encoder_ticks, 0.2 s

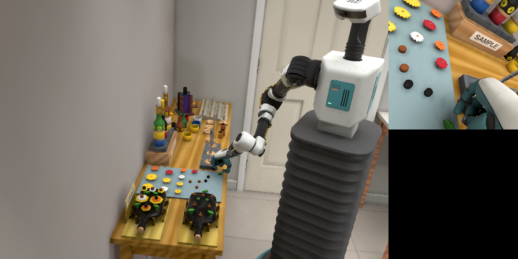R joints -45 31 115 -13 -81 117, 126 -450 23, 0 0 -100, -4 -100 0, 12, tips 17 28 106, 17 66 108, 7 43 74, -10 40 66, -21 39 59. Torso joints 426. Base. Camera 1440 233 977, -75 -48 -45, -55 83 4
1531,2396,3360,1898,1127,3374,12,17,28,106,17,66,108,7,43,74,-10,40,66,-21,39,59,426,0,0,2048

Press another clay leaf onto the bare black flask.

1532,2391,3342,1903,1123,3402,12,17,28,106,18,66,108,7,44,75,-10,40,66,-21,40,59,426,0,0,2048
